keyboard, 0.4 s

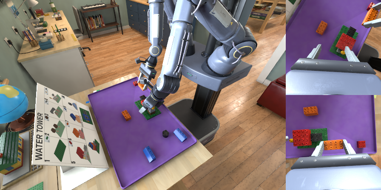R -40 529 656, -40 89 -22, -50 0 87, 62. L -16 520 470, -40 87 31, 61 0 79, 79. Base. Camera 625, -5 69 73, 100 7 0

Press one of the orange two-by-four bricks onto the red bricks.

R> d30 r22 s77 x11 L> d1 f7 s53 q17 j1
